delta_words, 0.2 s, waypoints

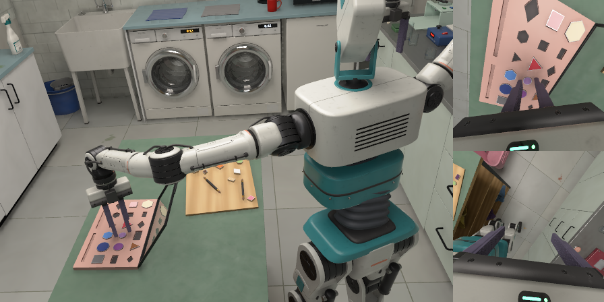R 505 571 1421, 0 100 0, 93 0 37, 128. L -416 928 990, 10 98 -18, 89 0 45, 33. Base. Camera 963, -5 55 83, 100 8 0

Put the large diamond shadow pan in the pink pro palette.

R right 1 L right 20 up 30 away 70 tipaway 0 B500500500
